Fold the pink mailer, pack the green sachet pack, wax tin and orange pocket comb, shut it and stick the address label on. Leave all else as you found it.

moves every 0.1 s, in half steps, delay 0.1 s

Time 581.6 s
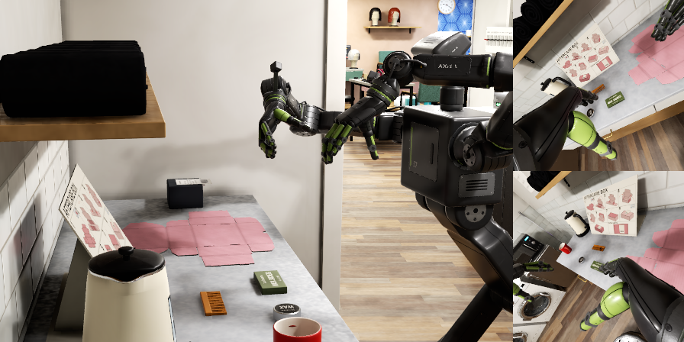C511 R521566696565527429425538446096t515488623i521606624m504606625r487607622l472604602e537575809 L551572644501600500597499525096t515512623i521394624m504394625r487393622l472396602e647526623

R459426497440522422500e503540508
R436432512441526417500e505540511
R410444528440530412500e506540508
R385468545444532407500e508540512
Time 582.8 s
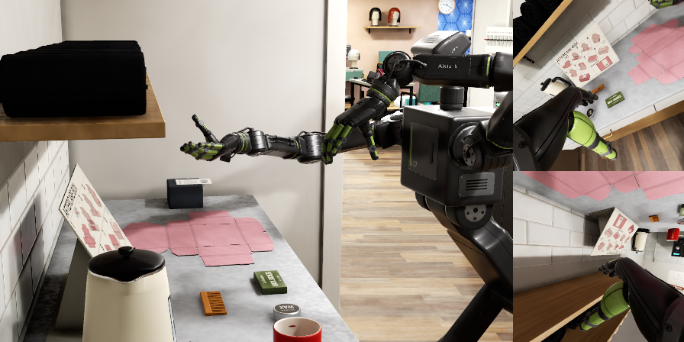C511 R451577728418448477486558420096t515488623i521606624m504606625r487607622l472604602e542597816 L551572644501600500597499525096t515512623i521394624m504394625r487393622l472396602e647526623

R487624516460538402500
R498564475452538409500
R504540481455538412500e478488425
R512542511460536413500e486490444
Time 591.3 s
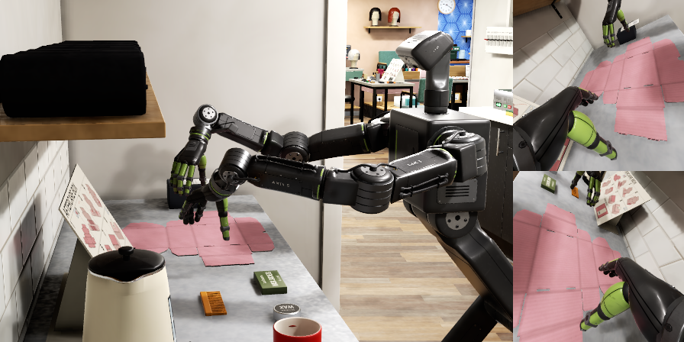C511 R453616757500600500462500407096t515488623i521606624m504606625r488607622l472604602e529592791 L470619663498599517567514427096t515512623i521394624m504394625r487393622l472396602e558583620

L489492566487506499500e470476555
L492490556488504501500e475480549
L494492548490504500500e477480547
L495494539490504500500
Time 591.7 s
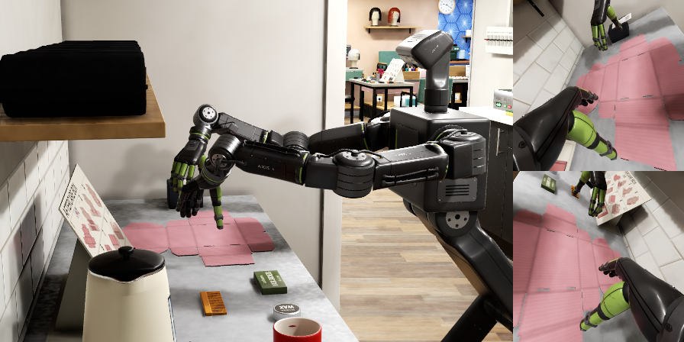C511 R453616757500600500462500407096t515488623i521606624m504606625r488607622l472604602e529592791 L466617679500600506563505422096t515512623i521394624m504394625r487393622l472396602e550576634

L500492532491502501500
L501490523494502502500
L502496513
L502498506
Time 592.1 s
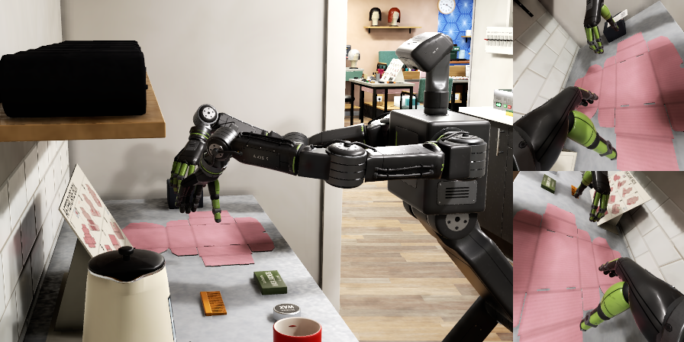C511 R453616757500600500462500407096t515488623i521606624m504606625r488607622l472604602e529593791 L465616685500600500561500421096t515512623i521394624m504394625r487393622l472396602e548575638

hold
hold
hold
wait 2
L508496497
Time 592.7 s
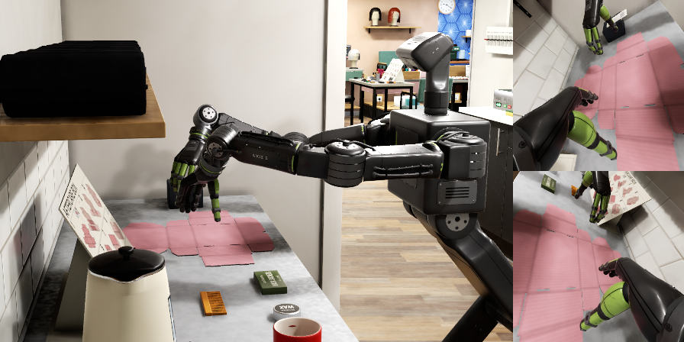C511 R453616757500600500462500407096t515488623i521606624m504606625r488607622l472604602e529593791 L465616686500600500561500421096t515512623i521394624m504394625r487393622l472396602e548575639

hold
hold
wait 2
Li499500500m500510500r500504501
Li497500500m500534493r500524499l501512505
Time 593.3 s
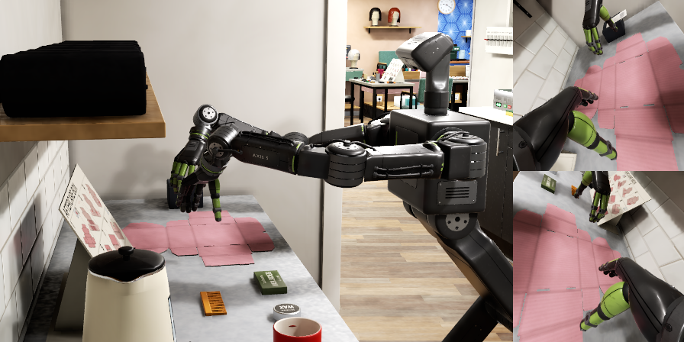C511 R453616757500600500462500407096t515488623i521606624m504606625r488607622l472604602e529593791 L465616686500600500561500421096t515512623i521394624m504394625r487393622l472396602e548575639

Li495500500m501554471r501557481l505543504
Li495500500m502547457r502558455l507562480
Lm502524463r503535451l505548456
Lr501509470l502519459
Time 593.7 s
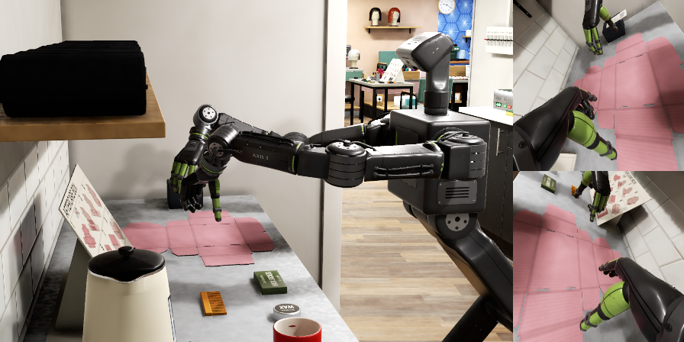C511 R453616757500600500462500407096t515488623i521606624m504606625r488607622l472604602e529593791 L465616686500600500561500421075t515512623i516395624m505450597r489451600l477443604e548575639

Lm500502493l500501478
Lm500501495r500500498l500498494
Lr500500498l500499497
Lm500500498r500500498l501500498
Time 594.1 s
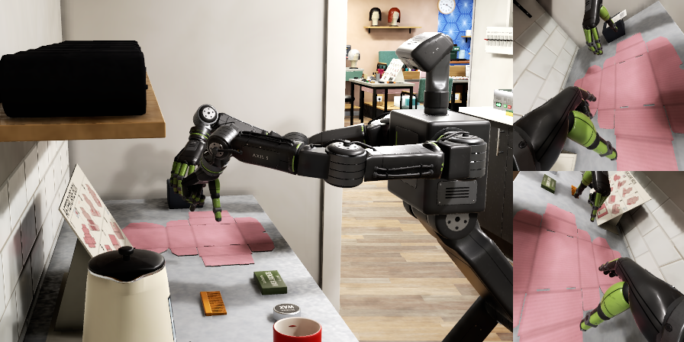C511 R453616757500600500462500407096t515488623i521606624m504606625r488607622l472604602e529593791 L465616686500600500561500421072t515512623i515395624m506457576r490460570l478461562e548575638

Ri499500500m500493500r500499500 Lr500500498
Ri497500500m500467494r500480501l501492504 Lr500500498
Ri495500500m501445473r501448487l503463506
Rm502451457r502439457l507439486 Lr500500498
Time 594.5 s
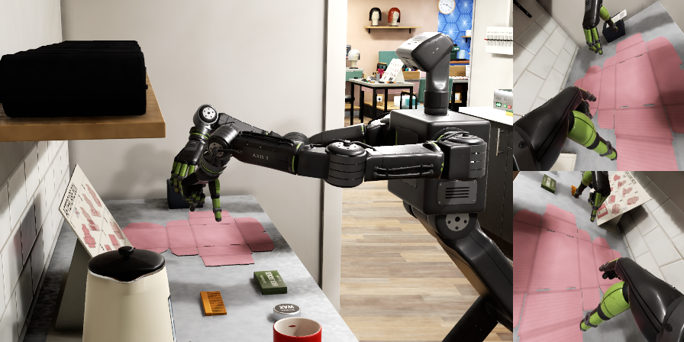C511 R453616757500600500462500407091t515488623i519606624m504582622r488592623l473598605e529593791 L465616686500600500561500421072t515512623i515395624m506457574r490460567l479461560e548575639

Ri497500500m502475462r502461448l506449460
Rm501493480r502488463l504476457
Rm500498493r501499489
Rm500499495r500500498
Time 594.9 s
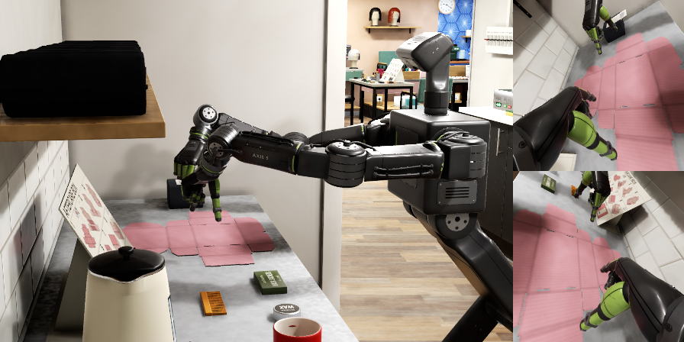C511 R453616757500600500462500407072t515488623i515605624m506544579r490540569l479538567e529593791 L465616686500600500561500421072t515512623i515395624m506457574r490460566l479461560e548575639

Rm500500496r500500498
Rr500501497l500500498
Rr500500498
Rr500500499l500500498
Rr500500499
Rl500500498
hold
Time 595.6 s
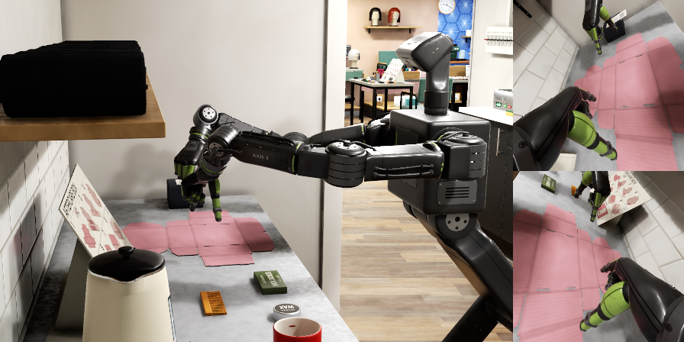C511 R453616757500600500462500407072t515488623i515605624m506544574r490540566l478538560e529593791 L465616686500600500561500421072t515512623i515395624m506457574r490460566l479461560e548575639

Rl500501499
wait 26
R496506505499502503500t500503501i500494501 L494508495501496504500
R489514512497506507500t500512502i500484500 L486518493500492510500
R487520516498508508500t500511501i500484497 L482522491501492512500
R487518513498508508500t500511500i500487490 L480520492502492513500
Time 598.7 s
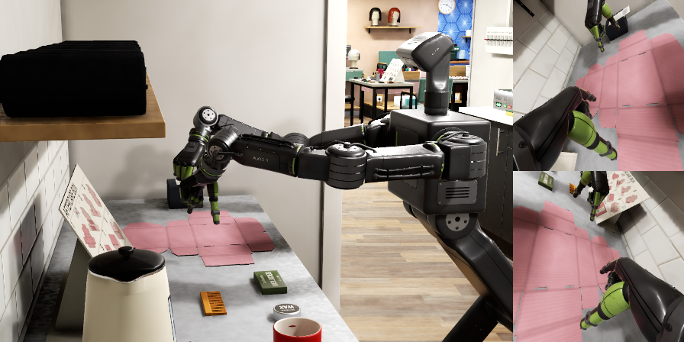C511 R452618758498600499461498408063t515492624i515596625m506544574r490540566l478539560e529594792 L463618685497600500563502423072t515512623i515395624m506457574r490460566l479461560e548576638

R487518513498506508500t500508495i500495492 L482522491502492513500
R487518513498506508500t500510490i500496493 L483522492503492512500
R487518513498506508500t500510493i500497499 L483522492502492511500
R487516513498508508500t500514501i501487495m500500498r500500498l501500498 L483522492501492512500
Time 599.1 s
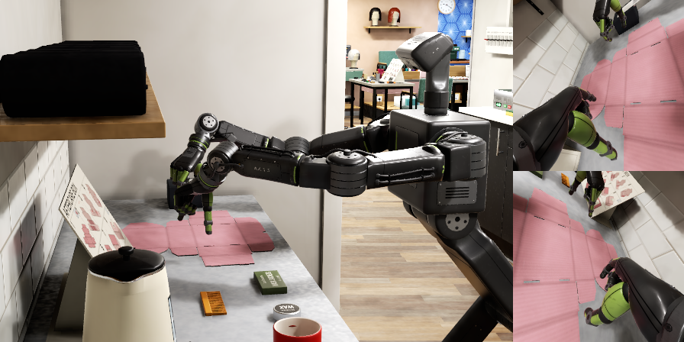C511 R448623762492600498456494410041t516507620i515583615m506544574r490540566l478539560e530597793 L458624684488599501567509427072t515512623i515395624m506457574r490460566l479461560e549580637

R489518515498508508500t500500499i500500498m501500500r499500500l501500500 L483522492501492512500
R489518515498506508500t500500496i500502500m500500501r500500501 L486522493502492511500
R486518515498506508500t500507495i500496500m500500498r500500499l500500499 L487522495502494511500
R486518515498506508500t500499497i500501500m499500500r500500501l500500501 L488520493501494509500
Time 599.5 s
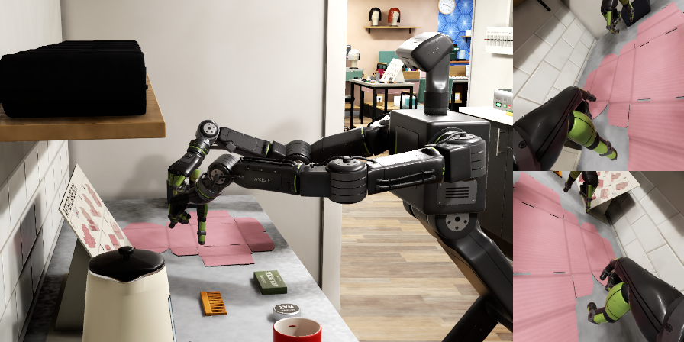C511 R444627765486599497452490413032t516514616i515579613m506544574r490540566l479539559e532600795 L453629682480598501571515431072t515512623i515395624m506457574r490460566l479461560e549584637

R487518513497508509500t500503500i501496498m500500499r500500499l500500499 L491520494500494507500
R487518513497508509500t500493498i500506500m500500502r500500501l500500501 L492518496500496507500
R487518513498506508500 L496514498501498504500
R488516511497506507500i499505501m500500501 L501512497
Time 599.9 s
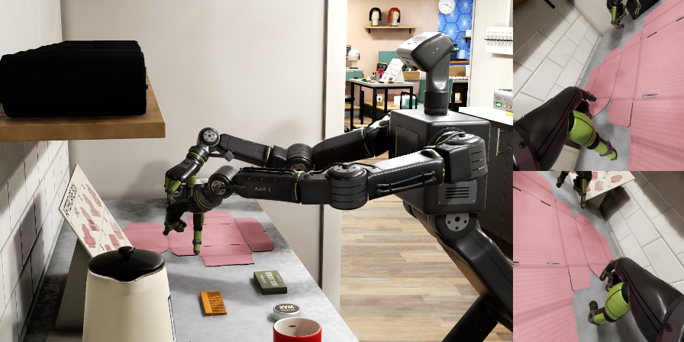C511 R439633769479598495447485416031t515515613i516578612m506544574r490540566l479539559e533603796 L450634681474596501572520434072t515512623i515395624m506457574r490460566l479461560e550588637

R495520506 L503510498
R502522499 L504510499
R503524498501500502500 L503510501
R503524498 L503510498
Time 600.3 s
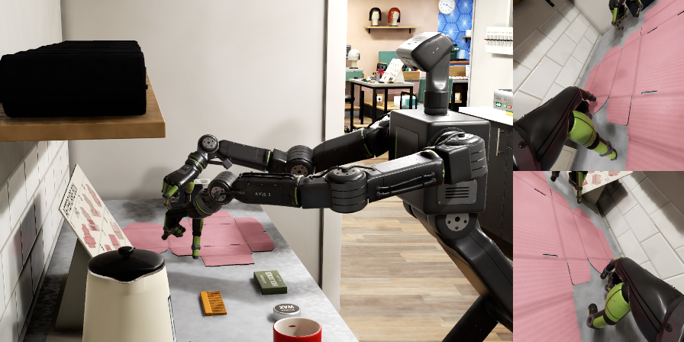C511 R438637770477597495446483418036t515511612i515581613m506544574r490540566l478539560e533604795 L450637681474596501572520434072t515512623i515395624m506457574r490460566l479461560e550589638

R504524499 L503510498
R504522499 L503510498
R503514498
hold
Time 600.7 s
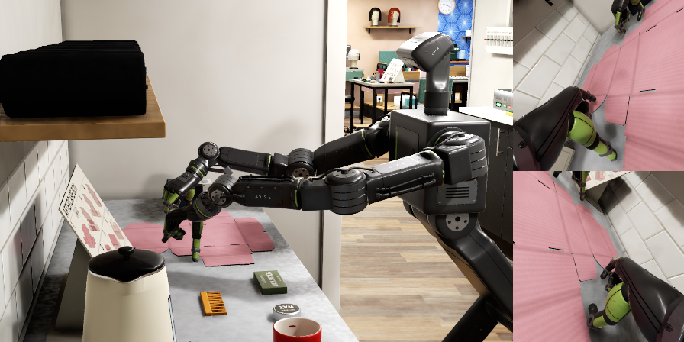C511 R438642770476597495446482418035t515512611i515581613m506544574r490540566l478539560e534606795 L450639682474596501572520434072t514513623i515395624m506457574r490460566l479461560e549590639

hold
Lt502500500
hold
R511506498 L511508498
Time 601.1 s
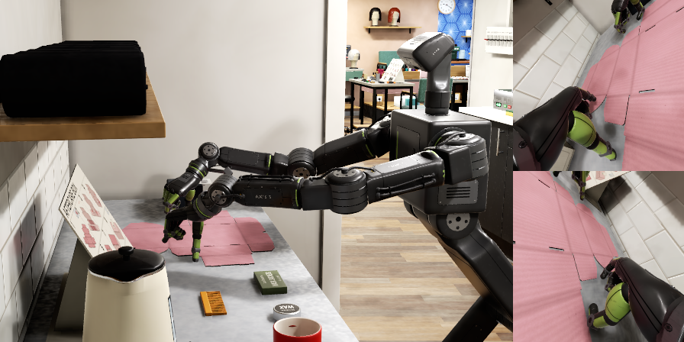C511 R438642770476597495446483418035t515512611i515581613m506544574r490540566l478539560e534606795 L450639681474597500572520434072t514513623i515395624m506457574r490460566l479461560e549590639

R523502501 L524506500t502499500e511496470
R539500505 L540504502t504500500
R553500507 L554504504t506502500
R559500508t502498501 L562504509t506502500
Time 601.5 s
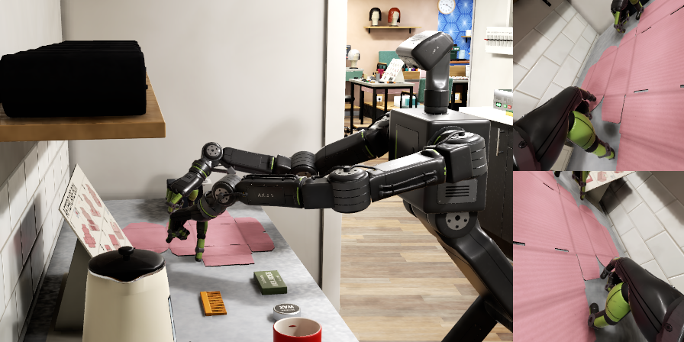C511 R441642771476597495446483418034t514513611i515581613m506544574r490540566l478539560e537610798 L454639682474596500572520434070t512510623i515395624m506457574r490460566l479461560e551588634

R562500509 L564506509t507502500
R552500506t502497501 L553506507t507502500
R538502503 L539506505t507502500
R516496499500494500500 L522490504t507502499
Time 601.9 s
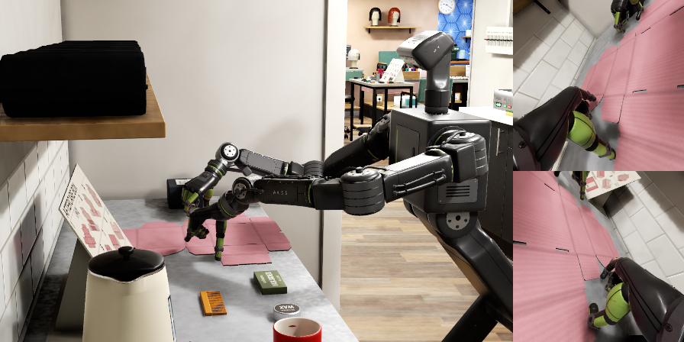C511 R453642773476597495446483418035t515513612i515581613m506544574r490540566l478539560e547619806 L465638684473596500572520434071t513512623i515395624m506457574r490460566l479461560e556587624

R492490496500488500500 L504464502502502499500
R484486484499484498500 L503456515499510496500t502500500
R491486470499484498500t500500499 L518478536497522488500t498499501
R498490462500486500500t499501499 L528498549496530483500t497499501
